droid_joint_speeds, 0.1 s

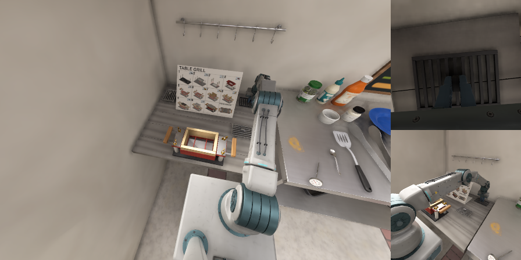R joints 6 73 -7 42 11 51 -10, 819 -108 24, 26 -1 -97, -5 -100 -1, 12. Torso joints 538. Base. Camera -6 164 719, 56 11 -82, 19 -98 0

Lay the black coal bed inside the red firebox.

[-0.01, -0.33, 0.00, 0.30, -0.01, 0.02, -0.02, 1.00, 0.002, 0.000, 0.000, 0.00]
